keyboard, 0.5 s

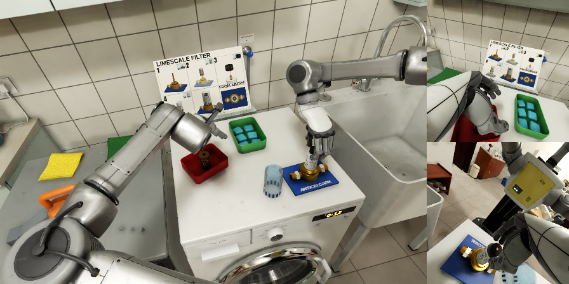R 267 524 527, -2 100 -1, 26 0 -97, 38, tips 14 23 134, 24 78 135, 6 78 135, -12 78 132. L -39 479 601, 52 73 45, 65 0 -76, 60, tips 12 -13 134, 25 -89 136, 7 -89 135, -11 -89 132. Base. Camera 663, -7 66 75, 99 10 0

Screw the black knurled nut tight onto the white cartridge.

R> d1 w1 q59 x1 L> x1
